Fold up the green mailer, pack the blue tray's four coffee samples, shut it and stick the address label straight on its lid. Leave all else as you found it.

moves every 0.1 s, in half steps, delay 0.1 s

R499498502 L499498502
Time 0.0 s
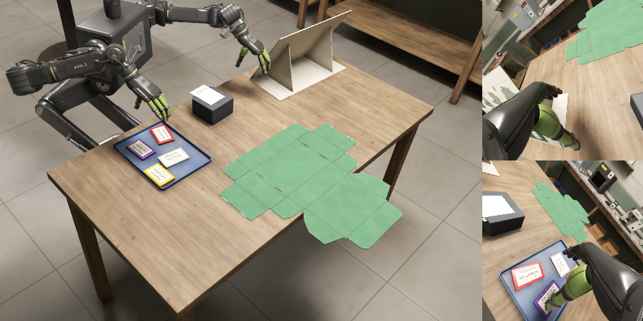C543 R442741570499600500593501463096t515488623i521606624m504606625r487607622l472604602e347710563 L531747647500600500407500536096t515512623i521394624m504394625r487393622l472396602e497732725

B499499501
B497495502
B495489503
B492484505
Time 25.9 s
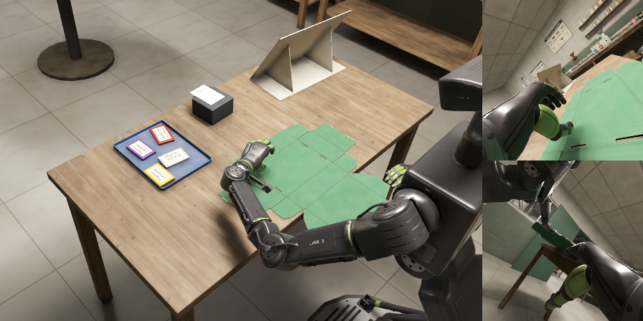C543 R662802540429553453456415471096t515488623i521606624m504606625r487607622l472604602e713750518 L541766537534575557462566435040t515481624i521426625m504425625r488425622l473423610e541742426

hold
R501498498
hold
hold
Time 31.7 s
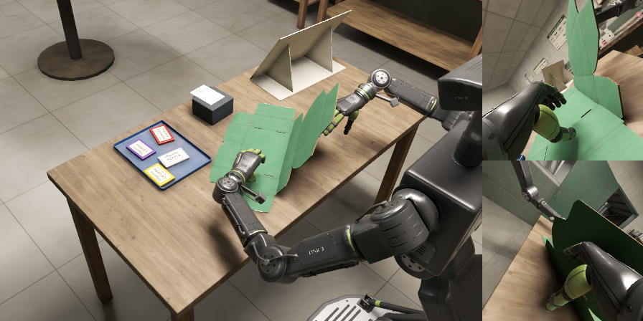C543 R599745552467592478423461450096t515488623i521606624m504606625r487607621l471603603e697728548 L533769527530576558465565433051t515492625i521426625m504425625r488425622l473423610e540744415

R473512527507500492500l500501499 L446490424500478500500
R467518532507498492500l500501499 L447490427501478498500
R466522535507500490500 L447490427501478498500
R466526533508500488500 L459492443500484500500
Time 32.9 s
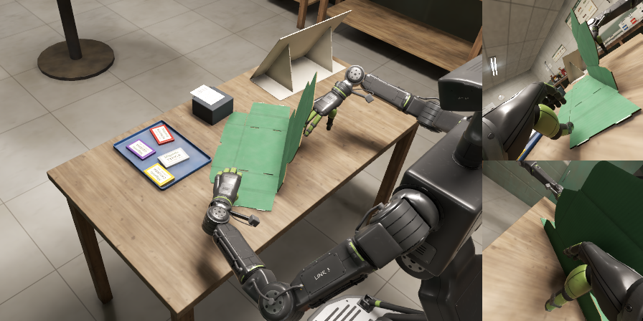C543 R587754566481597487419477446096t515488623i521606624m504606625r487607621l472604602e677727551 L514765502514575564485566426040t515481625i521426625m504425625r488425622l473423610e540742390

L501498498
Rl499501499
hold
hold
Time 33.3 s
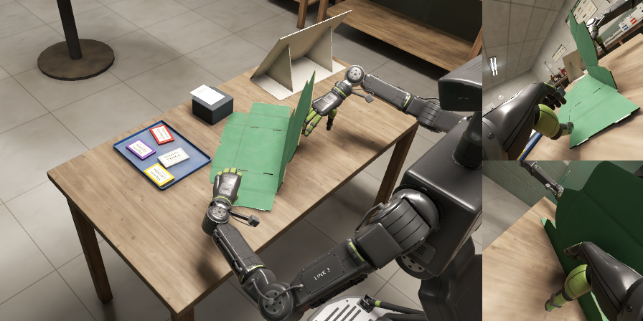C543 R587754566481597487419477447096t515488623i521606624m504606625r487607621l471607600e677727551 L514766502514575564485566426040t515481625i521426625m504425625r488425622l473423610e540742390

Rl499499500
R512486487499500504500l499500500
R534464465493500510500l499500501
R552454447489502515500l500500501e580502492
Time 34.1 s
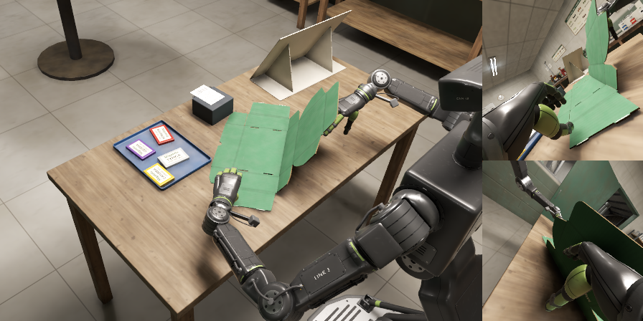C543 R601744550466592479423460450096t515488623i521606624m504606625r487607621l471605602e697727548 L514766502514576564484566426040t515481625i521426625m504425625r488425622l473423610e539742390

R563504432488500517500l501500500
R562514436489500515500
R563524440489500515500e580484452
R571528468489500513500e571480453
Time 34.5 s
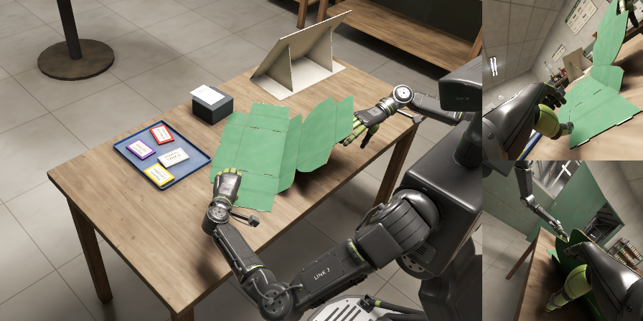C543 R613746535455585472429447454096t515488623i521606624m504606625r487607621l472604602e717726539 L514766502514575564484566426040t515481625i521426625m504425625r488425622l473423610e539742390

R584526507493500508500e559478458
R593522538494498505500e547480462
R598522550494498505500e536488465
R600522550496500505500e529496467
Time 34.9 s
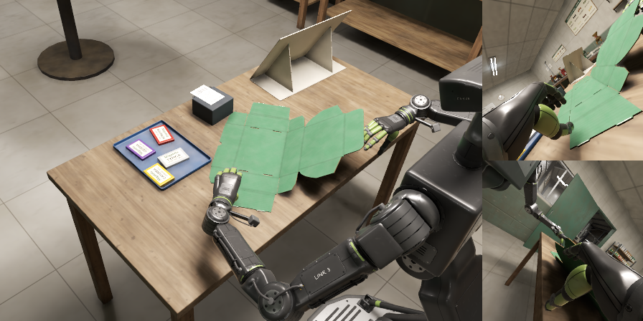C543 R631751538449580467433440456096t515488623i521606624m504606625r487607621l472605602e731721529 L514765502514575564484566426040t515481625i521426625m504425625r488425622l473423610e539742390

R598520550496500505500e521502473
R577514537
R536508518498498499500
R510504503
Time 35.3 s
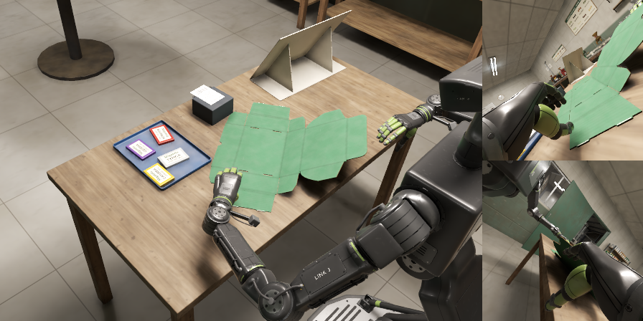C543 R648754547446577466436436458096t515488623i521606624m504606625r487607621l472605602e736721523 L514765502514575564484566426040t515481625i521426625m504425625r488425622l473423610e539742390

hold
R501498498
B503498498
B511493494
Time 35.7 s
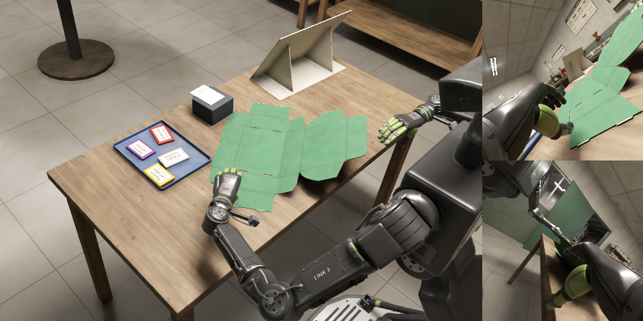C543 R648754547447577465436436458096t515488623i521606624m504606625r487607621l472605602e736721523 L514765502514575564484566426040t515481625i521426625m504425625r488425622l473423610e539742390

B522487487
B532480480
B541473474
B548469471
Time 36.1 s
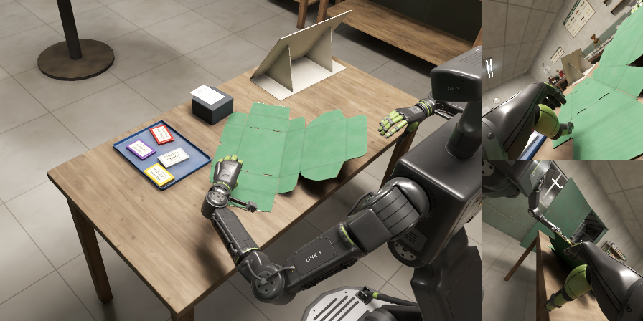C543 R651754559445577468434437460096t515488623i521606624m504606625r487607621l472605602e737721529 L515765520517575564481566427040t515481625i521426625m504425625r488425622l473423610e535742404

B552467468
B552466467
B551467468
B547469471
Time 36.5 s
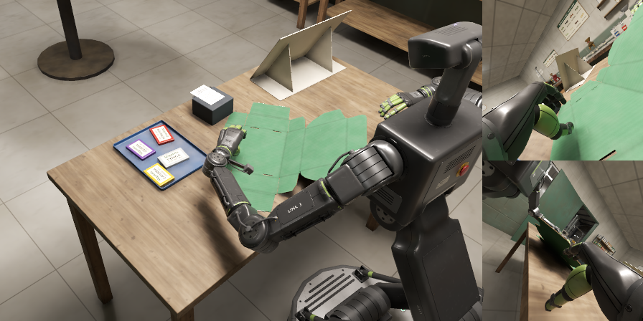C543 R658754584442577473430436467096t515488623i521606624m504606625r487607621l472605602e741721545 L519766559523575562474566429040t515481625i521426625m504425625r488425622l473423610e529742439

B540474475
B531480480
B521487487
B510494494
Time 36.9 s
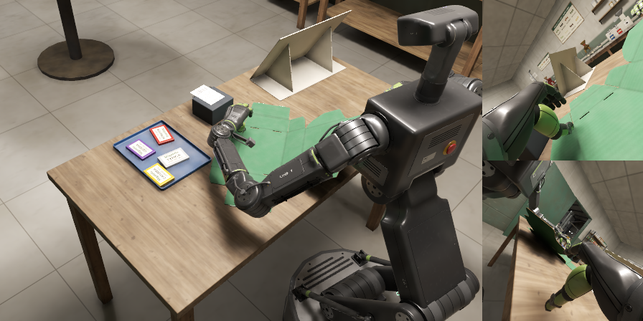C543 R665755601441577476428436472096t515488623i521606624m504606625r487607621l472605602e746721558 L524766585527576560470565431040t515481625i521426625m504425625r488425622l473423610e525742469

hold
hold
hold
hold
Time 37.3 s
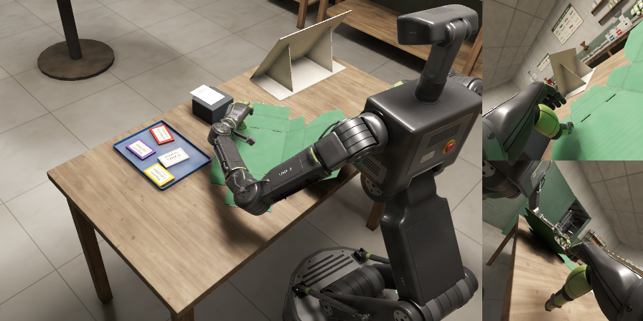C543 R666754602440577478428436472096t515488623i521606624m504606625r487607621l472605602e747721560 L525765587527575560469566431040t515481625i521426625m504425625r488425622l473423610e525742473

hold
hold
hold
hold
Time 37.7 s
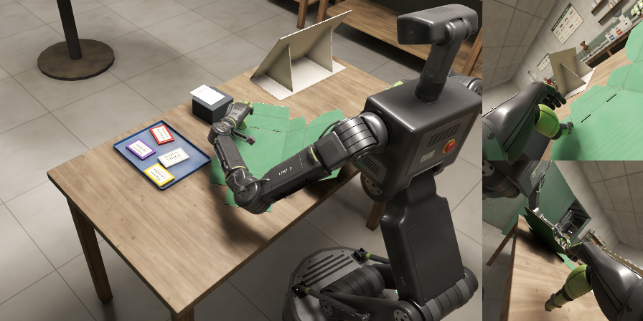C543 R666754603440577477428436473096t515488623i521606624m504606625r487607621l472605602e747721560 L525766588527576560469566431040t515481625i521426625m504425625r488425622l473423610e525742473

R462508488496486505500t500509501i500491501m500490500r500489500l500493504 L497502476497516495500t500490500i500509500m500509500r500510500l500508500
R425518479492474512500t500511501i500488501m500488500r500487500l500491505 L495508455497532489500t500488500i500512500m500512500r500512500l500510500
R409522478491468514500t500515501i500487500m500488500r500487500l500491504 L493510448498538487500t500488500i500512500m500512500r500513500l500511500
R407522475492468512500t500513500i500489500m500488500r500487500l500490504 L495510448496540486500t500495499i500502500m500501500r500505500l500507500
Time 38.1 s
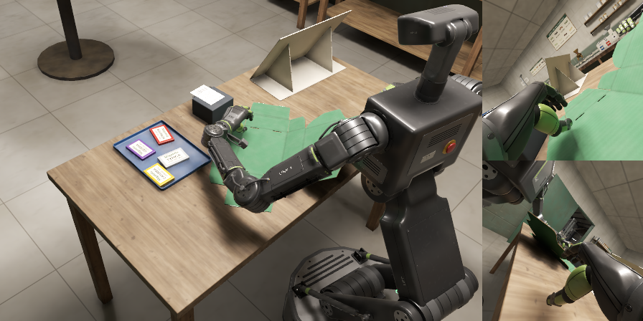C543 R656757600440573467435431467083t515497624i521595625m504596625r487595621l472597606e742725566 L525767582540574554463567435022t515472625i521435625m504435625r488435622l472431610e525741474

R409520476492468512500t500512500i500488500m500488500r500487500l500492503 L496508446496540486500t501483494i500508497m500504498r500503500l500506500
R412522474491468514500t500512500i500487500m500488500r500487500l500484502 L497508449496538486500t500495498i500503499m500502499
R412522472491468514500t500512500i500488500m500488500r500488500 L498504466499524491500t502484494i499510497m500507498
R418520474492472512500t500510500i500488500m500488500r500489500l500491499 Lt503478489i499513495m500508497
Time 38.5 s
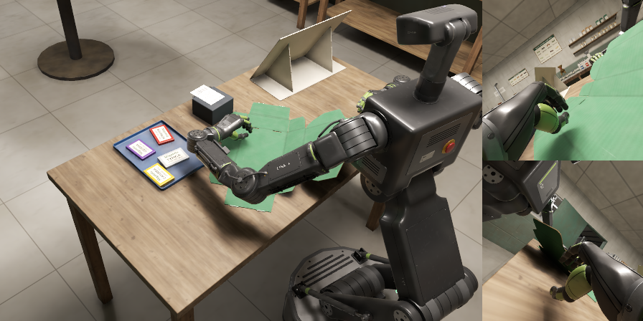C543 R637762594444564448452423458053t515513624i521579625m504581625r487579621l472581610e722741575 L525769571559570539453569445004t516460621i521442624m504439624r488440622l472438610e523739481

R448510484496482507500t500509500i500495500m500493500r500495500l500493499 Lt504474487i499515494m500508497
Rt500502500i500495500m500495500r500496500l500497500 Lt499512505i501495502m500496502
Rt500503500i500498500m500497500l500497500 Lt500513505i501497502m500495503
Rt500503499i500497499 Lt499515505i501497502
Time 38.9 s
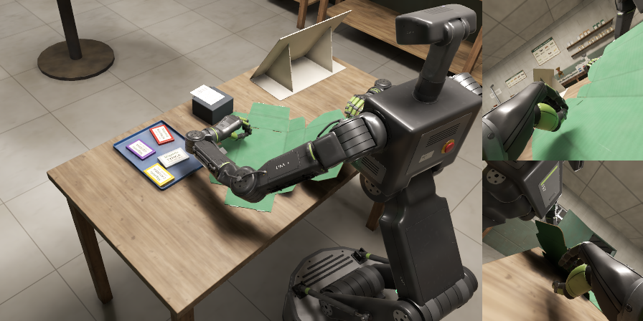C543 R628764592447560440460420455034t515522625i521570625m504571625r487571621l472573609e708747579 L525769570561570538453570446000t515456621i521443624m504443623r488440622l472439610e523739482

Rt501515497i500492499m500496499 Lt499507502m500499501
Rt500504500i500498500m500499500 Lt500503501
Rt501510498i500495499m500497499
R502500501t499493501i500505500m500501500
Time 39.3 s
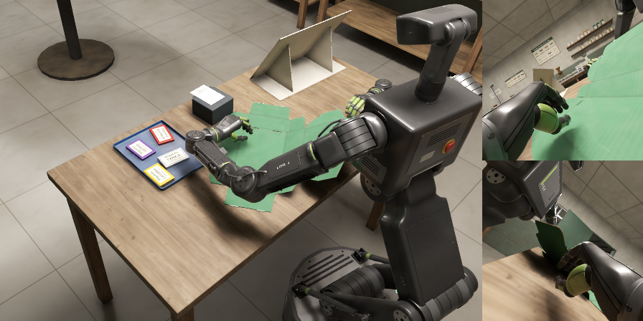C543 R629764592447560440460420455022t516530623i521565625m504568625r487570621l473572609e708747579 L525769570560570538453570446011t515466624i521440626m504440625r488440622l472439610e523739482

Ri500504501
hold
Rt500497501
hold
R498502480e510498495 L503508499
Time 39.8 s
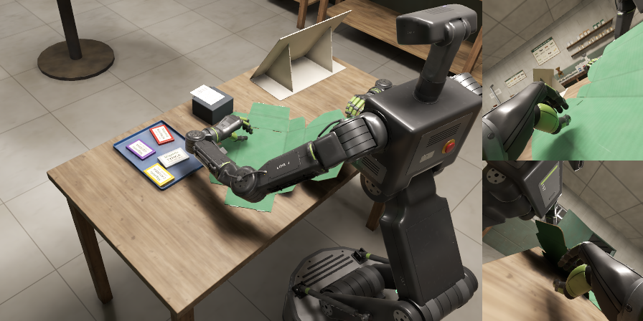C543 R629765592447560440460420455029t515525624i521569626m504569625r487570621l473572609e708747579 L525769570560570538453570446011t515466624i521440626m504440625r488440622l472439610e523739482

R491512449 L503524499
R487518427 L503532499
R487514422 L503526499
R486504424 L500520500
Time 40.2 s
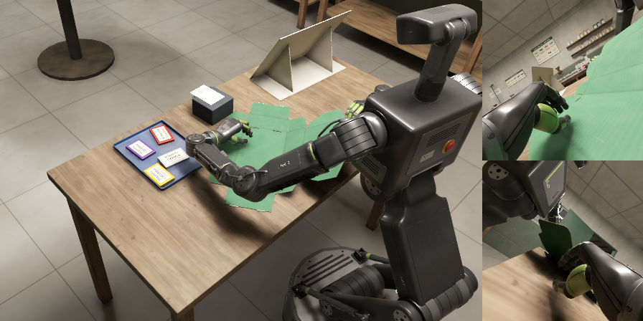C543 R627767583447560440460420455030t515524625i521569626m504569625r487570621l473572609e711749574 L525773570561570537453570446011t515466624i521440626m504440625r488440622l472439610e524740483

R485498428 L500518500
R488496444 L503514499
R494496473
Lt499506502
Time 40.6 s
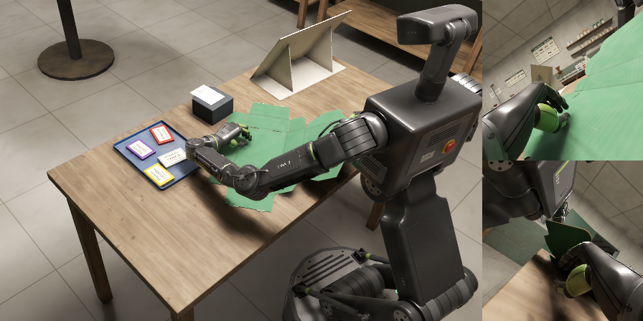C543 R624768568447560440460420455030t515524625i521569626m504569625r487570621l473572609e715751568 L525777570561570538453570446005t516461623i521440626m504440625r488440622l472439610e525741485

L504504501t499508503
Lt498509503
R490492493502502501500 L504508501t498510503
R469482480502504501500 L504514499t497511503
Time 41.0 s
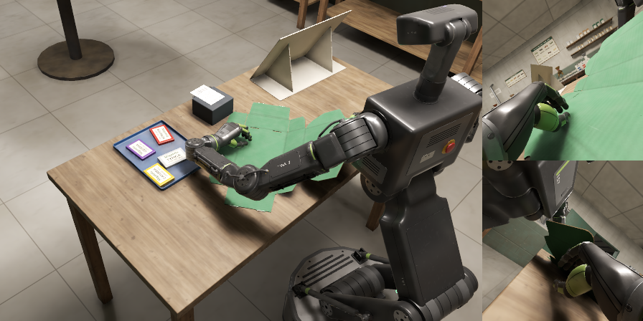C543 R623767567447560440460420455030t515524625i521569626m504569625r487570621l473572609e715751567 L525777570561570538453570446005t516460623i521440626m504440625r488440622l472439610e525741485

R453474470499506502500e485510500 L504516499t497513503
R446472471497506501500 Lt496515503
R443474474500508500500 L506512502t496518504
R440476479500508500500 Lt496519504
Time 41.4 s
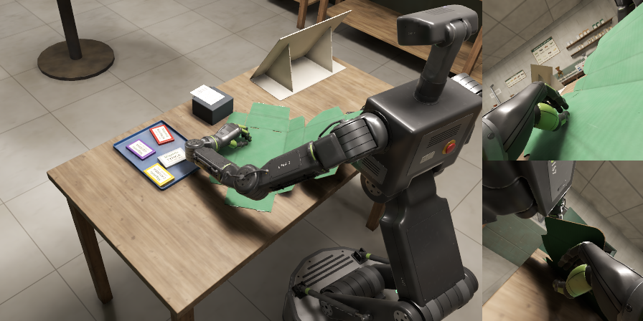C543 R613762561444560442458420457030t515524625i521569626m504569625r487570621l473572609e712753567 L525777570561570538453570447002t517458622i521440626m504440625r488440622l472439610e525741486

R438480483499508502500 Lt495521504
R438482485499510502500 Lt495522504
R438486485499510502500 Lt495523504
R437490487499508502500 Lt494524504
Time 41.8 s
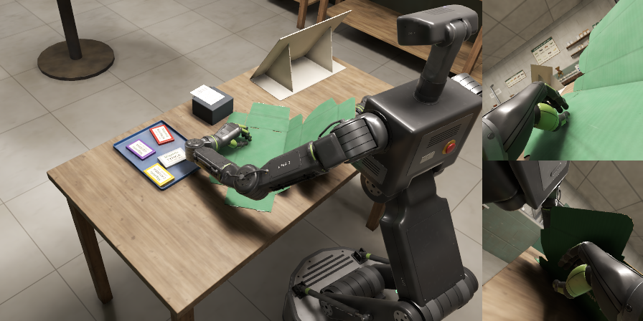C543 R599758557440559446456420460030t515524625i521569626m504569625r487570621l473572609e704757567 L525777570561570538453570447003t517459623i521440626m504440625r488440622l472439610e525741486

R435492488500508500500 Lt494526504
R435490492503508497500e456504513 Lt494527503
R435484499506506494500e454494527 Lt493528503
R437478507509504490500 Lt493528503
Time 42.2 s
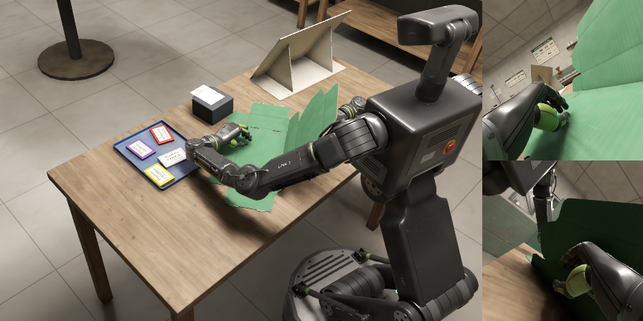C543 R585757555438561450453421462030t515524625i521569626m504569625r487570621l473572609e694759568 L525777570561570538453570447005t516461623i521440626m504440625r488440622l472439610e525741486

R437474514511502487500 Lt493529503
R436474516511500485500
R436474518514500483500 Lt493530503
R438474518513500485500 Lt492530503
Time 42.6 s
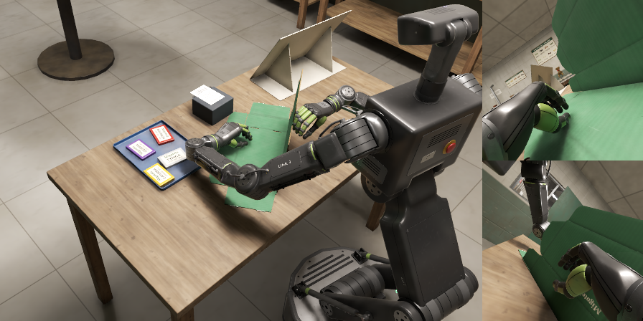C543 R571752558445571456445429456030t515524625i521569626m504569625r487570621l473571609e681755577 L525776570561570538453570447007t516462623i521440626m504440625r488440622l472439610e525741486

R452478514510500488500l498501500 Lt492531503
R477488507 Lt492532503
Rl498502500 L503518499497500501500
Rl498502500 Lt491532503
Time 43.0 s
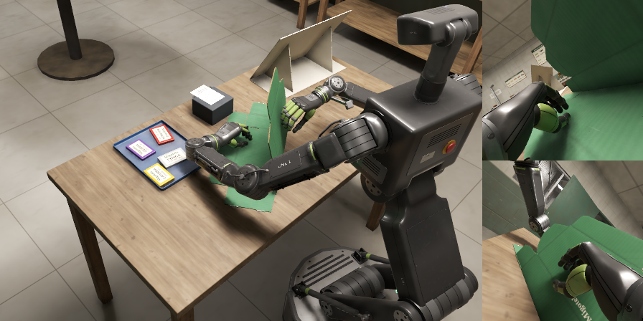C543 R564749560450577460440436452030t515524625i521569626m504569625r487570621l473571609e670750584 L525776570561569538453571447007t517462623i521440626m504440625r488440622l472439610e525741486

R499500502l498502500
R487498507503500497500 Lt491532502
R467494513507500492500
R453494517511500487500
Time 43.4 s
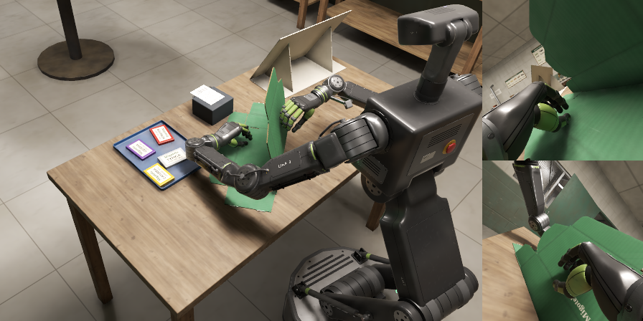C543 R563749561450577461440437452030t515524625i521569626m504569625r487570621l473572609e669749584 L525776570561569538453570447007t516463624i521440626m504440625r488440622l472439610e525741486

R448496517512500483500 Lt491533501
R450500518514502483500l498502501
R450506518514500483500 Lt490533502
R452510519514500483500
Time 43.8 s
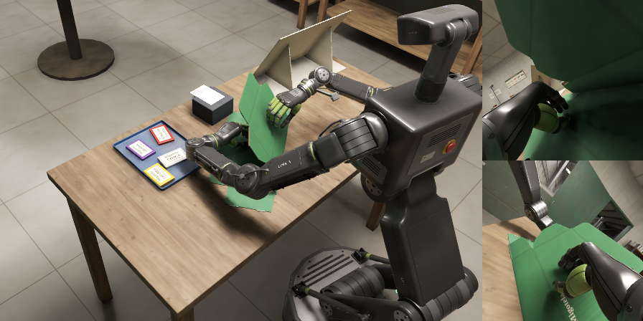C543 R551749565461587469432450446030t515524625i521569626m504569625r487570621l472573609e657741588 L525776570561569538453571447008t516463623i521440626m504440625r488440622l472439610e525741486

R453514517514500481500l498500500
R455522515514500481500l499499500
R457526516514500483500l501499499 Lt489533501
R467522513512500487500r500501501
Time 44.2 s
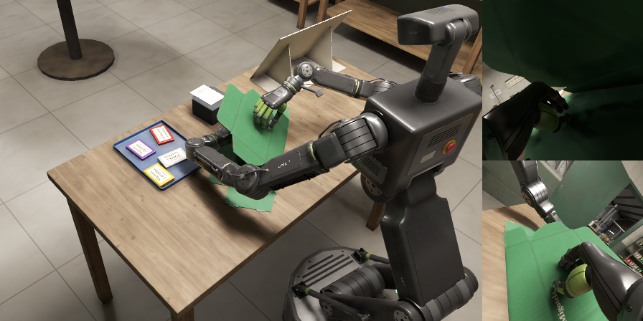C543 R542753569473594478427465442030t515524625i521569626m504569625r488569621l471573610e644733589 L525776570561569538453571447008t516463624i521440626m504440625r488440622l472439610e525741486

Rl501499500 Lt489534501
Rr500503501 Lt489534502
hold
hold
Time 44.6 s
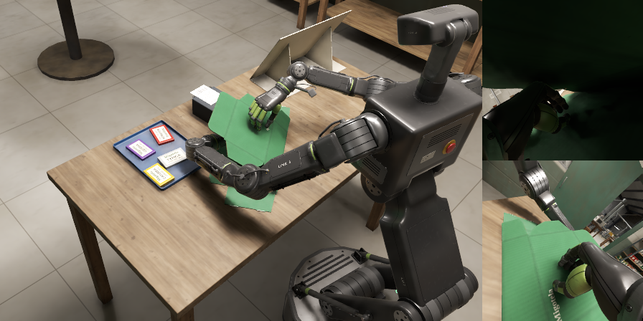C543 R539755570477596482425471440030t515524625i521569626m504569625r488569621l472572609e638729588 L525776570561569538453571447008t516464623i521440626m504440625r488440622l472439610e525741486

Rr499503501
Lt489534501
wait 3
R514492496494500506500r499504501
R542474486486500519500
R569468480480500525500
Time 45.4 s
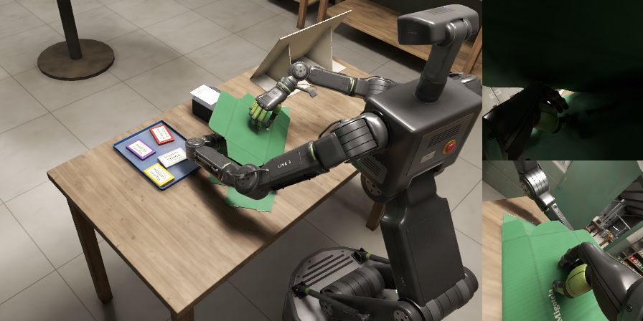C543 R540754570475595480426468441030t515524625i521569626m504569625r487570622l472572609e640730588 L525776570561569538453571447008t516463623i521440626m504440625r488440622l472439610e525741486

R581474475476500528500
R582486473475500528500 Lt488534501
R582500471477500526500r500499500e600562475
R580512473480500525500e597554465
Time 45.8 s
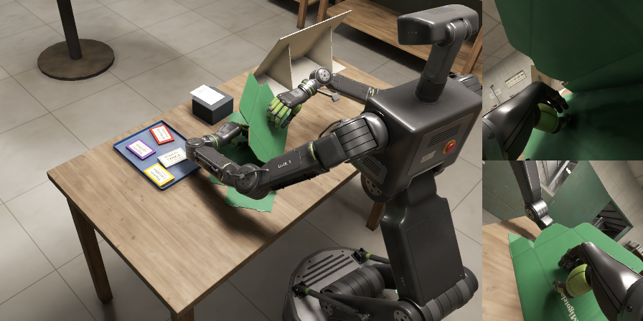C543 R553749565459586469433448447030t515524625i521569626m504569625r487573622l472572609e660744587 L525776570561569538453571447008t516463623i521440626m504440625r488440622l472439610e525741486

R581522475481500521500r501498499
R579528481483498520500r501498499
R579532489484498518500
R573528508487498515500
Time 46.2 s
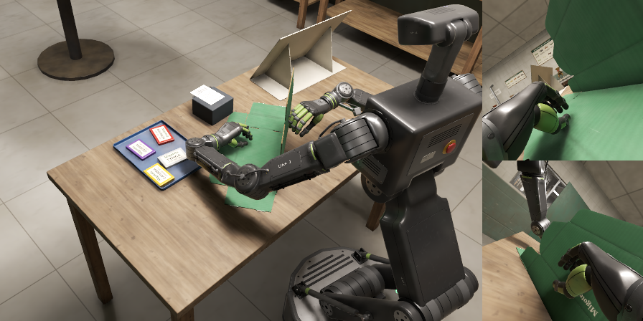C543 R572752558444570457445429456030t515524625i521569626m504569625r488571622l472572609e680754578 L526776570561569538453570447008t515464623i521440626m504440625r488440622l472439610e525741486

R567524534490498512500 Lt489533502
R563522553491500508500 Lt489532502
R557520564492500506500
R548516576494498505500
